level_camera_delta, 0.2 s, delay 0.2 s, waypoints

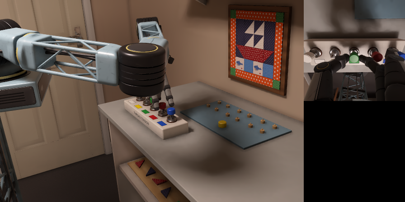R -29 440 1239, 0 100 0, 39 0 -92, 24, tips 0 -25 175, 30 102 174, 0 22 178, -30 95 176. Base. Camera 541, -3 35 94, 100 8 0

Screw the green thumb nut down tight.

R500499500500495500498t500499500i500501500m500501500r500500500 B500500500
